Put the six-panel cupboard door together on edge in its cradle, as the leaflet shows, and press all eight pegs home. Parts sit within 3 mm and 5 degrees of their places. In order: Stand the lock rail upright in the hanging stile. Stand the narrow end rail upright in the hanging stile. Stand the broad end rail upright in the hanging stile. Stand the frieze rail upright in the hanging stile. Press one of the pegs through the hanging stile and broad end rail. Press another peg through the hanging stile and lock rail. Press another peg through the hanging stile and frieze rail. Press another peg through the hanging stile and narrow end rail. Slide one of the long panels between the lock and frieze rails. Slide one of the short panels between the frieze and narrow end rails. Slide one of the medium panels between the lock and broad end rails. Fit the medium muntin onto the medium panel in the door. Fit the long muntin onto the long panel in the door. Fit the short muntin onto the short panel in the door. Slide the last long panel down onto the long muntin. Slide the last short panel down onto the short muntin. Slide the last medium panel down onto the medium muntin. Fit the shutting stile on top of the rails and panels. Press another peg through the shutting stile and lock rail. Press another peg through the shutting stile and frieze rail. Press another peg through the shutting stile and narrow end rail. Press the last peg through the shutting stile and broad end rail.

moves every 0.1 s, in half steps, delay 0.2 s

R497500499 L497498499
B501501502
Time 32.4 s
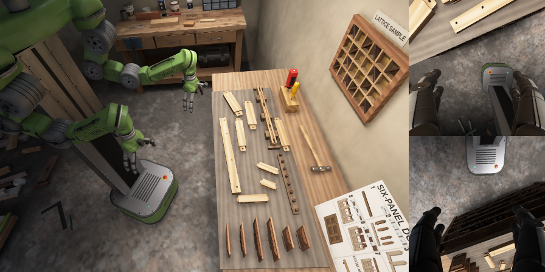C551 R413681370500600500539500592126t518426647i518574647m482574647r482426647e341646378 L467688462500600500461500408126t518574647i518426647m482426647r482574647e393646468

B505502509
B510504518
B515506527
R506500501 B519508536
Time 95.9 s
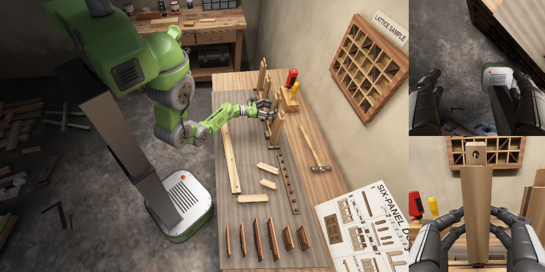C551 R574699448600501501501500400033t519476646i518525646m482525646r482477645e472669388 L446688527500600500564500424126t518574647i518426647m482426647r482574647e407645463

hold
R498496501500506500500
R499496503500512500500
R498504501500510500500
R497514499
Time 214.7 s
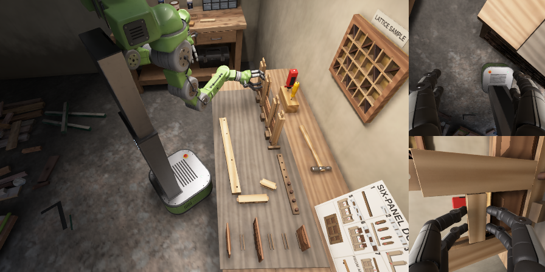C551 R571702513595531501469595499032t519477646i518525646m482524645r482477646e473675446 L455689577500600500558500418126t518574647i518426647m482426647r482574647e411647517

R498518497501500502500r500502499
R499514498i500498500
R499508498t500501500i500498500
R498502497
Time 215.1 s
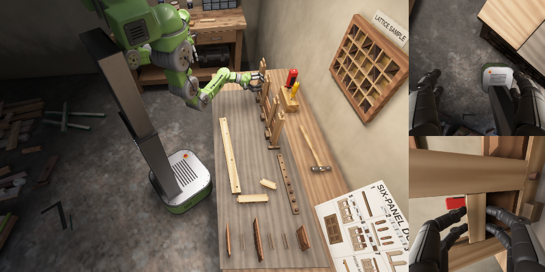C551 R571707513595532501468595499032t519476645i518524646m482524646r482477646e473675447 L455689577500600500558500418126t518574647i518426647m482426647r482574647e411647517

Ri500498500m500498500r500503499
R499500498t500502500
Ri500498499
Rm500498499
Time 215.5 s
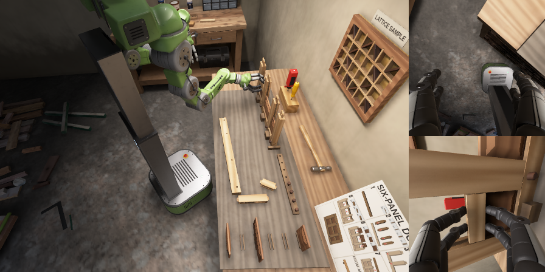C551 R571708513595532501468595499031t519476646i518524646m482523646r482476646e473675447 L455689577500600500558500418126t518574647i518426647m482426647r482574647e411647517

Rt500498500i500502500m500502500r500499500
R496498498t500496500i500504500m500504500r500497500
R490496495t500495500i500506500m500506500r500496500
R476492492i500504501m500504501r500496501
R465494482
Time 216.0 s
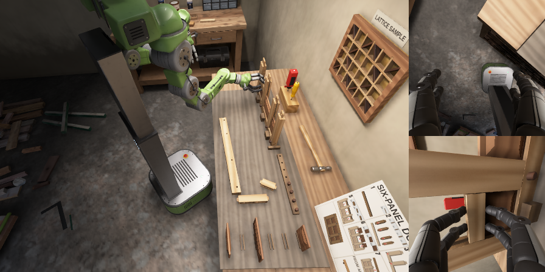C551 R571708513595532501468595499034t519475646i518525646m482525646r482475646e473675447 L455689577500600500558500418126t518574647i518426647m482426647r482574647e412647517

R459502457506508501500
R461506430512520504500t500500501
R469512406519532507500
R477516392525542513500
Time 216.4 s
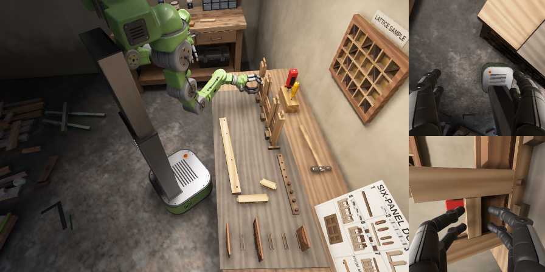C551 R564708508594533499467594501042t519471646i518529647m482529647r482471647e469677441 L455689577500600500558500418126t518574647i518426647m482426647r482574647e411647517

R480518385527548521500
R483518383528550525500
R483516383527548528500
R481514382526546533500
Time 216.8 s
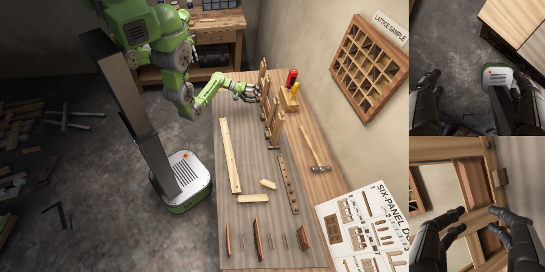C551 R558711486587544480461588527042t519471647i518529647m482529647r482471647e464678432 L455689577500600500558500418126t518574647i518426647m482426647r482574647e412647517

R479514381525544536500
R481514380526542538500
R481516380526540538500
R479514381526538538500
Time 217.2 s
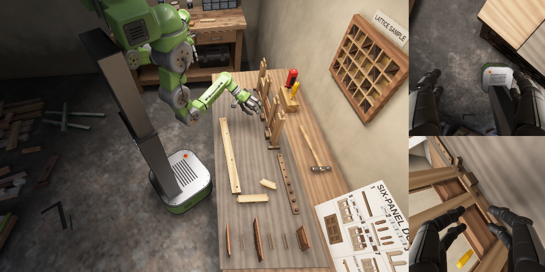C551 R554715460564568466457570557042t519471647i518529647m482529647r482471647e461678425 L455689577500600500558500418126t518574647i518426647m482426647r482574647e412647517

R478512382525538536500
R477512380527538535500
R474512379529540531500
R471512379531540528500
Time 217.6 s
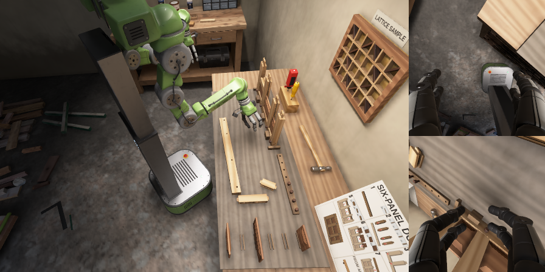C551 R549719437537587468459546578042t519471647i518529647m482529647r482471647e459677423 L455688577500600500558500418126t518574647i518426647m482426647r482574647e412647517

R468512378533540522500
R468510381531540516500
R467512386525532510500
R468512400515522505500
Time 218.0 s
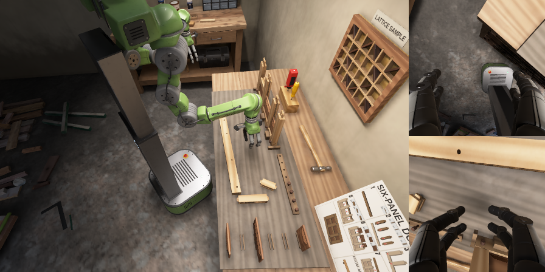C551 R542722409506599487480514597042t519471647i518529647m482529647r482471647e462676422 L455689577500600500558500418126t518574647i518426647m482426647r482574647e412647517

R475510426507512503500
R482508452501506502500
R491504478
hold
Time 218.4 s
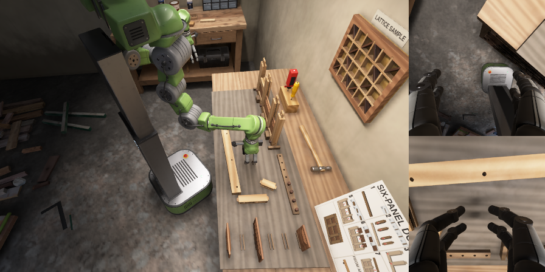C551 R535725388500600501497499600042t519471647i518529647m482529647r482471647e466676419 L455688577500600500558500418126t518574647i518426647m482426647r482574647e412647517

R499498498
hold
B499499500
B495493500
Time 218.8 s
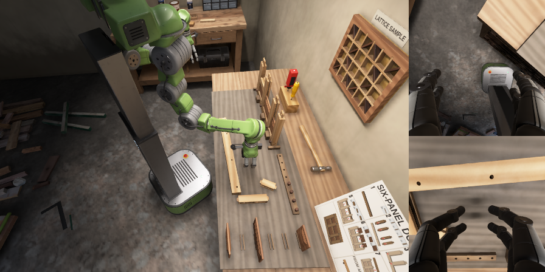C551 R534726386500600500498500600042t519471647i518529647m482529647r482471647e466676419 L455689577500600500558500418126t518574647i518426647m482426647r482574647e412647517

B487481500
B479469500
B472460500
B468455500
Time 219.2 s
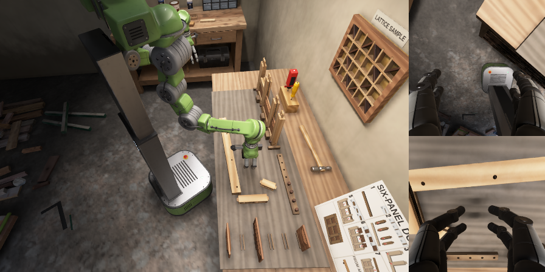C551 R534725383500600499498501600042t519471647i518529647m482529647r482471647e466676415 L455689574500600499558499418126t518574647i518426647m482426647r482574647e412647512

R499502491 B467453499
B469455499
B473461500
B479470500
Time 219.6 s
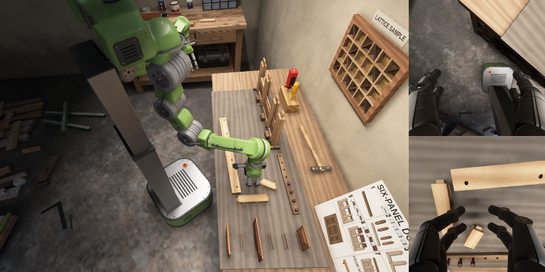C551 R534726357500600500498500600042t519471647i518529647m482529647r482471647e466676391 L455688548500600500558500418126t518574647i518426647m482426647r482574647e412647489

B487481500
hold
hold
hold
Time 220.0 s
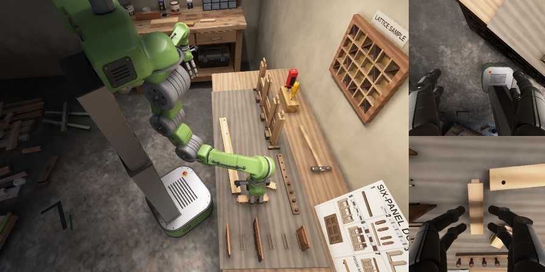C551 R534726340500600501498499600042t519471647i518529647m482529647r482471647e466676375 L455688531500600500558501418126t518574647i518426647m482426647r482574647e412647473

hold
hold
hold
hold
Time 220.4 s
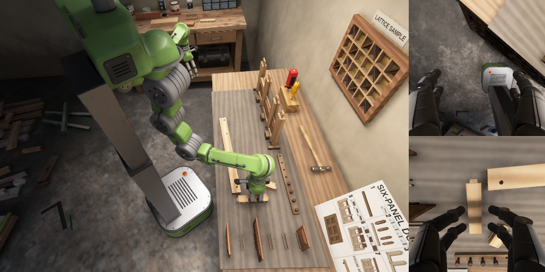C551 R534726342500600500498500600042t519471647i518529647m482529647r482471647e466676375 L456689534500600500558500418126t518574647i518426647m482426647r482574647e412647473

hold
hold
R499500503
R498514501
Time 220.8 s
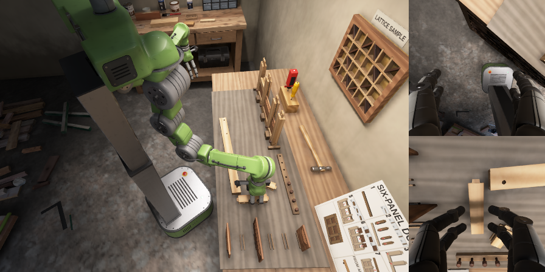C551 R534726340500600500498500600042t519471647i518529647m482529647r482471647e466676374 L456688532500600500558500418126t518574647i518426647m482426647r482574647e412647472

R500532500
R501544497
R499548498
R499538498
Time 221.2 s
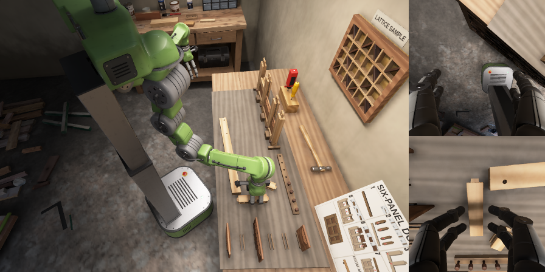C551 R535729341500600500498500600042t519471647i518529647m482529647r482471647e466676374 L456689533500600500558500418126t518574647i518426647m482426647r482574647e412647473

R498526501
hold
R497500499
hold
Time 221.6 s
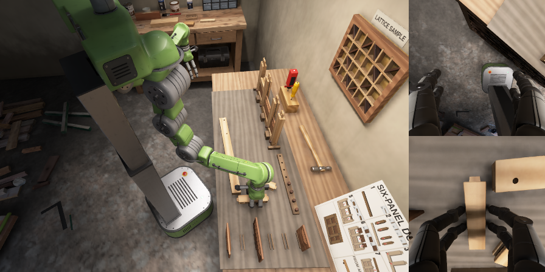C551 R535738341499600500498500600042t519471647i518529647m482529647r482471647e466677375 L456688532500600500558500418126t518574647i518426647m482426647r482574647e412647473

Rt500504500i500497500m500497500r500503500
Rt500509500i500491500m500491500r500509500
Rt500507500i500494500m500494500r500506500
Rt500508498i500488497m500488497r500512497
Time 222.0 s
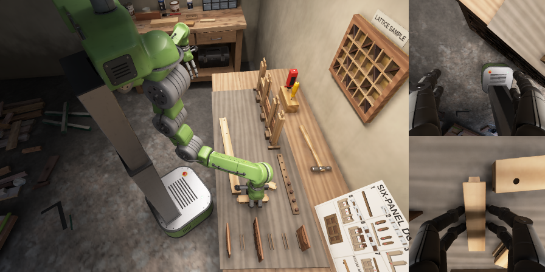C551 R535738341500600500498500600040t519472647i518528647m482528647r482472647e466677375 L456688532500600500558500418126t518574647i518426647m482426647r482574647e412647473

Rt500515494i500479492m500478492r500521492
Rt500513495i500481494m500482494r500518494
Rt500513495i500482494m500482494r500517494
Rt500513495i500481493m500482493r500518493
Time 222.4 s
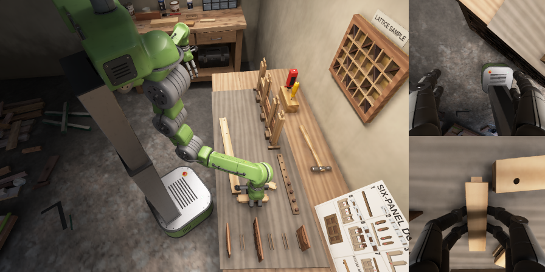C551 R535738341500600500498500600026t519479647i518521646m482521646r482479646e466677375 L456688532500600500558500418126t518574647i518426647m482426647r482574647e412647473

Rt500514495i500480492m500480492r500519493
Rt500515494i500479491m500479491r500520492
Rt500516494i500477491m500478491r500522492
Rt500517493i500476490m500477490r500523490
R497492499i500475490m500476490r500524490
R498482501499498498500t500518493i500474489m500474489r500525490
R499468503497494499500t500519492i500473488m500473488r500526489
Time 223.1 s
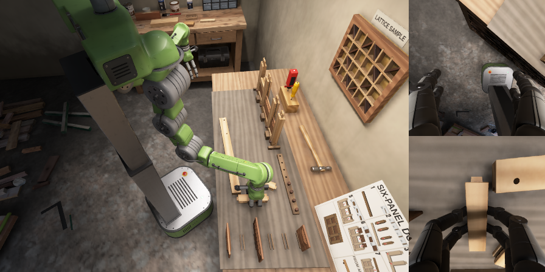C551 R535738341500600500498500600023t519481646i518520646m482519646r482481645e466677375 L456688532500600500558500418126t518574647i518426647m482426647r482574647e412647473

R501458509491486501500t500520491i500472487m500472487r500527488
R502454522482472504500t500521491i500471486m500471486r500528487
R506456536474458507500i500470485m500470485r500529486
R509460549468450509500t500522490i500468484m500469484r500530485
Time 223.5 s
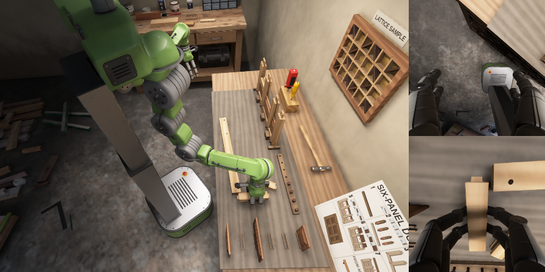C551 R535732342500600497493503600023t519481646i518520646m482519646r482481645e465677375 L456688532500600500558500418126t518574647i518426647m482426647r482574647e412647473

R509462560465444512500t500523490m500468484r500531485
R513462565466444514500t500524489i500467483m500467483r500532484
R513462570467444516500t500524488i500465482m500466482r500534482
R515460573467444519500t500525488i500464481m500465481
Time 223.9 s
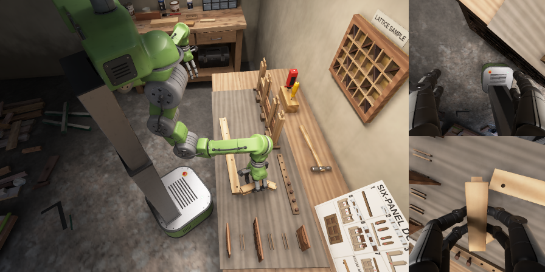C551 R537723351499596473457524587022t519481646i518519645m482519646r482481645e462675378 L456689532500600500558500418126t518574647i518426647m482426647r482574647e412647473

R516460575468446520500t500526487m500464480r500535481
R516460578469446522500
R515460580468446525500
R517458579469446526500
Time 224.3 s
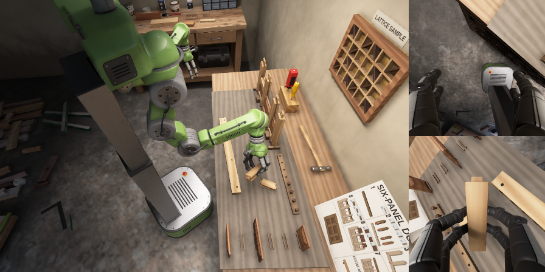C551 R540715365503587451426534557022t519482646i518519645m482519646r482481645e465673380 L456688532500600500558500418126t518574647i518426647m482426647r482574647e412647472

R517458579470446528500
R515458580470446528500
R515458580470448528500
R517458579469448529500
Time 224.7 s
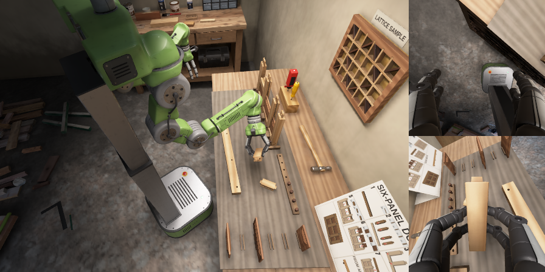C551 R545705385513573433403524507022t519482646i518519645m482519646r482481645e472667386 L456689533500600500558500418126t518574647i518426647m482426647r482574647e412647472

R517458579470448531500
R517458579471448530500
R516458578471446530500
R516458578471446530500
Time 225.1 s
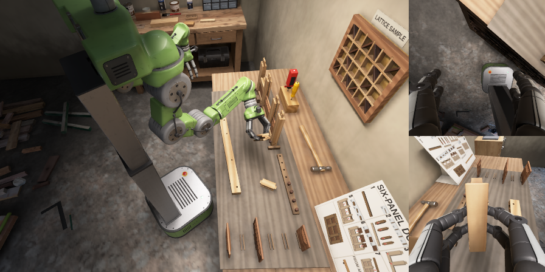C551 R549696400525561425405502470022t519482645i518519645m482519646r482482645e477660396 L456689533500600500558500418126t518574647i518426647m482426647r482574647e412647472

R516458578469446529500
R517460577470448528500
R516462575469446526500
R517462572469446526500
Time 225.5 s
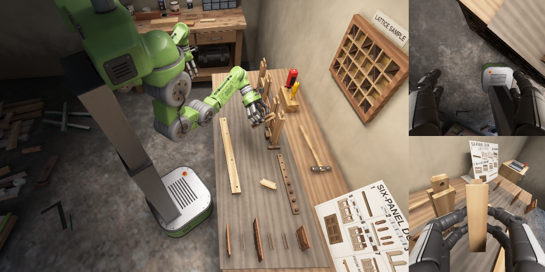C551 R553687418543551426427471438022t519482645i518519645m482519646r482482645e479654405 L456689533500600500558500418126t518574647i518426647m482426647r482574647e412647472

R518462569468446525500
R518464567469444522500
R518466567469444522500
R519468564468444520500
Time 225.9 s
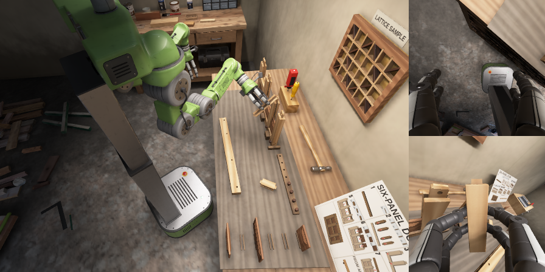C551 R558678436561545435464442427022t519482645i518519645m482519646r482482645e479651411 L456689533500600500558500418126t518574647i518426647m482426647r482574647e412647472

R518472559466442517500
R519476557466442514500
R520478551467442511500
R522484543465442508500
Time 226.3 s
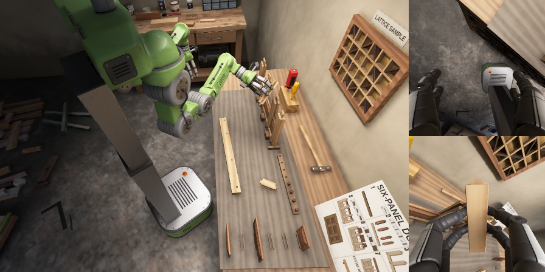C551 R562671451578542453505422438022t519482645i518519645m482519646r482482645e477649412 L456689533500600500558500418126t518574647i518426647m482426647r482574647e412647472

R523492537465442505500
R525504532467446504500
R528512525472454501500
R525518517481468500500
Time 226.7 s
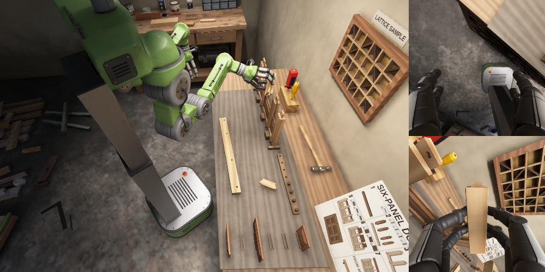C551 R567667464590539479532410471022t519482645i518519645m482519646r482482645e475650408 L456689533500600500558500418126t518574647i518426647m482426647r482574647e412647472

R520518509490480499500
R511510503
hold
hold
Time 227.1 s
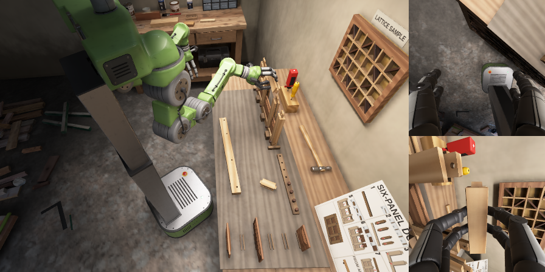C551 R573670470593538498538407499022t519482645i518519645m482519646r482482645e475652405 L456689533500600500558500418126t518574647i518426647m482426647r482574647e412647472

R498498497500500500500t499525488i500464480
hold
R499502498
R499512503499498498500
R498524508
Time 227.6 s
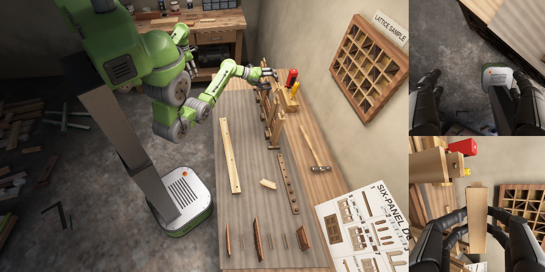C551 R574671471593538500538407500022t519482645i518519645m482519646r482482645e475652405 L455689533500600500558500418126t518574647i518426647m482426647r482574647e412647472

R499528506499498498500
R497528499
R498526497
R498524497
